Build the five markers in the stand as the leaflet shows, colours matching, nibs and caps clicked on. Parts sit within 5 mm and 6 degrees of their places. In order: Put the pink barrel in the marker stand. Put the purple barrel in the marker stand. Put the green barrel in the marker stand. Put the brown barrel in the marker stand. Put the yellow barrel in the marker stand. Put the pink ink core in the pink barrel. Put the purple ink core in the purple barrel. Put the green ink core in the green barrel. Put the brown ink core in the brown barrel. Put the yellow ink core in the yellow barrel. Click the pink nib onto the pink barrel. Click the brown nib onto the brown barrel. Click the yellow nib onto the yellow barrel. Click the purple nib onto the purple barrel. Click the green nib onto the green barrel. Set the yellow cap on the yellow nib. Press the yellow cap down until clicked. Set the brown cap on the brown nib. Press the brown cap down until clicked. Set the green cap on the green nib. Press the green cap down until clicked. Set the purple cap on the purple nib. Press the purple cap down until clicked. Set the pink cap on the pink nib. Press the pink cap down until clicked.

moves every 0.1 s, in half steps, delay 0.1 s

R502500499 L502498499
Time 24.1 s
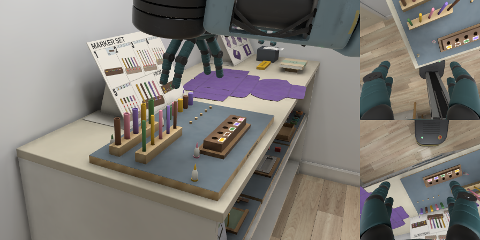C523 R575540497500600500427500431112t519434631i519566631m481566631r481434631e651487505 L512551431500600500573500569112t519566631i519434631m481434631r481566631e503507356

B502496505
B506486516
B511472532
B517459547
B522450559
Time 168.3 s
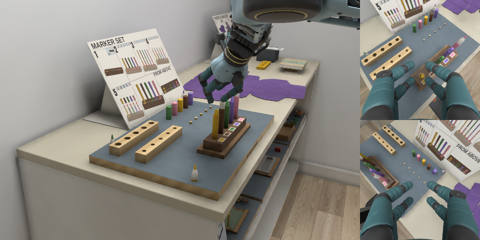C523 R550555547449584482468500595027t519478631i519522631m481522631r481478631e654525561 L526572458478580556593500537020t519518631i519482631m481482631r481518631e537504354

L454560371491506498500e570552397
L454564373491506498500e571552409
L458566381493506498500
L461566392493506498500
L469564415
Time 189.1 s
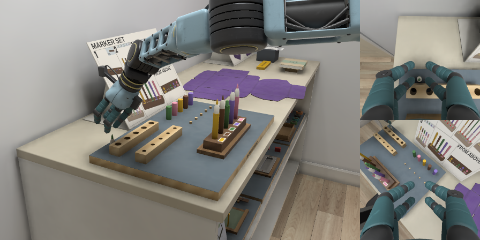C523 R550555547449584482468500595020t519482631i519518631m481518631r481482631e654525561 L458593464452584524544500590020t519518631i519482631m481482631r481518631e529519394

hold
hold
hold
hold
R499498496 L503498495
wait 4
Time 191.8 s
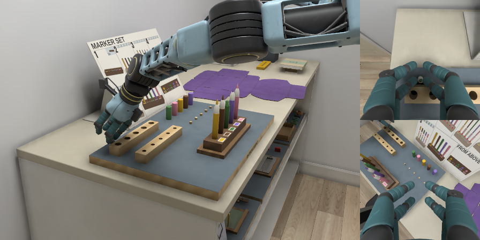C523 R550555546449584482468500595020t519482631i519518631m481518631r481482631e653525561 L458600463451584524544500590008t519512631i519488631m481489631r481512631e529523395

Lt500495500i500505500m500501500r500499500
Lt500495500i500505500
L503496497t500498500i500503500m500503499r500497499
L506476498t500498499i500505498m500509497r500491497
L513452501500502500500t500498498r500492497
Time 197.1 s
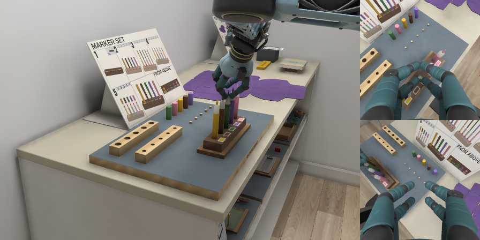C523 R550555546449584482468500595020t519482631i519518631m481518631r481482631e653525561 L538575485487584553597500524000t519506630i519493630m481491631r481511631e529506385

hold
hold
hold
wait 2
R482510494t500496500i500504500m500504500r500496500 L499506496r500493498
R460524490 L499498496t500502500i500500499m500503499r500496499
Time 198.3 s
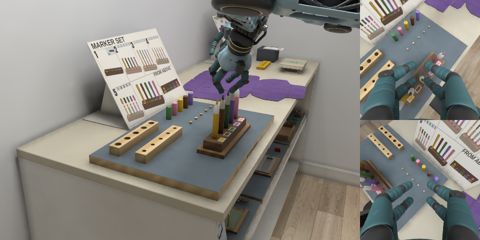C523 R534565543450584480465501594028t519478631i519522631m481522631r481478631e637532558 L535568482487584553597500524018t519517631i519483631m481483631r481517631e529502380

R390574467502494501500 L422452400500494500500e527492392
R390578469502494501500 L414462392e534500386
R391580471502494501500 L411468389500494500500
R400578474 L410472387500494500500
R413578475502496501500 L410474387500494500500
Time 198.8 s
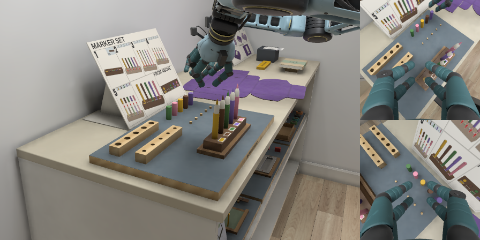C523 R513580538451584478461501592028t519478631i519522631m481522631r481478631e617538549 L519560463485584553596500527019t519518631i519482631m481482631r481518631e535502359

R435570482 L410476387500494500500
R455562487 L411478389500494500500
R475546492 L416482394
R489532497 L423482402498494501500
L435486416
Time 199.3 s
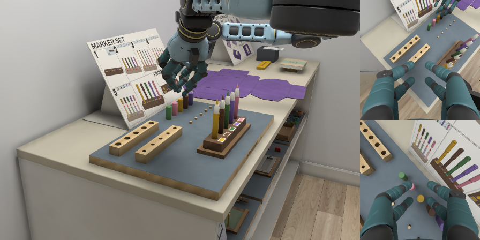C523 R503591536451584478460501592028t519478631i519522631m481522631r481478631e607541540 L502556443484584552595500531019t519518631i519482631m481482631r481518631e544506345

R500508500501500502500 L447488431
R502502501 L466492455
hold
hold
hold
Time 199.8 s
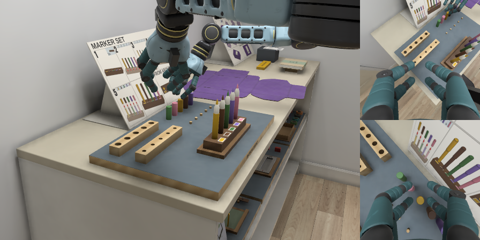C523 R503592536450584478460500592028t519478631i519522631m481522631r481478631e607541540 L495555434483584552595500532019t519518631i519482631m481482631r481518631e546507341

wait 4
R504498501 L503500503
hold
hold
hold
L502498499
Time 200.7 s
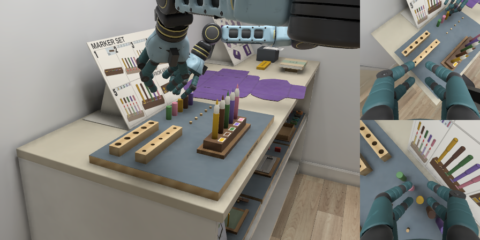C523 R503592536450584478460500592028t519478631i519522631m481522631r481478631e607541540 L494555434483584551595500532019t519518631i519482631m481482631r481518631e546507342

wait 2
R504510501
R504522501
R504532501
R504534501
R504524501
R504514501
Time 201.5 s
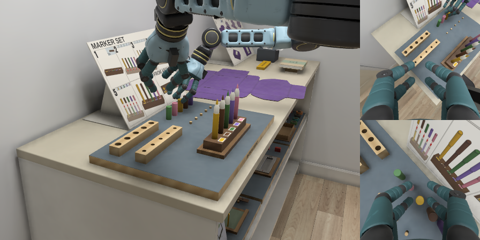C523 R504598536450584478460500592028t519478631i519522631m481522631r481478631e607543539 L494555434483584551595500532019t519518631i519482631m481482631r481518631e546507342

hold
R502500499
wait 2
Rt500506500i500494500m500495500r500506500
hold
Rt500506500i500494500m500495500
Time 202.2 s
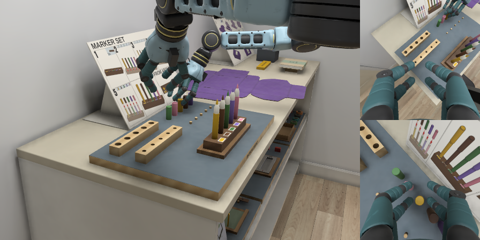C523 R504598536450584478460500592023t519481631i519519631m481520631r481480631e607543538 L494555434483584551595500532019t519518631i519482631m481482631r481518631e546507342

Rt500506500i500494500m500495500r500506500
Rt500506500i500494500m500495500r500506500
Rt500506500i500494500m500497500r500501500
Rt500506500i500494500m500500499
Rt500506500i500494500m500500499
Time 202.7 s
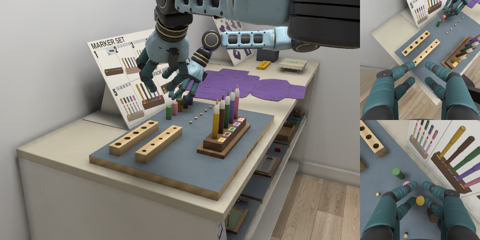C523 R504598536450584478460500592005t519490631i519511631m481516632r481484632e607543538 L494555434483584551595500532019t519518631i519482631m481482631r481518631e546507342

Rt500505499i500494499
Rt500502498i500495497m500493498r500507497
R504494499t500506496i500490494m500486495r500514494
R505474495t500501499i500497498m500493499r500507498
R510452483m500494498
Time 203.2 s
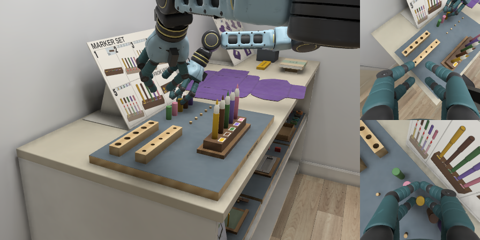C523 R504598536450584478460500592000t519494630i519506630m481515631r481485631e607543539 L494555434483584551595500532019t519518631i519482631m481482631r481518631e546507342

R520430458
R531420428e527486532
R541416403m500494498 Le499492502
R547418386
R552422377
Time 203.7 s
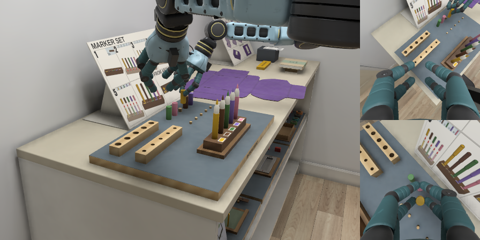C523 R508583523450584479460499592000t519493631i519507630m481515631r481485631e612541544 L494555434483584551595500532019t519518631i519482631m481482631r481518631e546506342

R553424372
R553426372
R553428370t500502499
R553430370
R554432368
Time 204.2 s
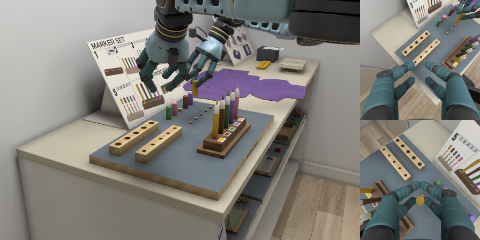C523 R516570501450584479460499592000t519493630i519507630m481515631r481485631e612539545 L494555434483584551595500532019t519518631i519482631m481482631r481518631e546506342

R554434368
R554438368e452484467
R553444370
R549454380
R542472400
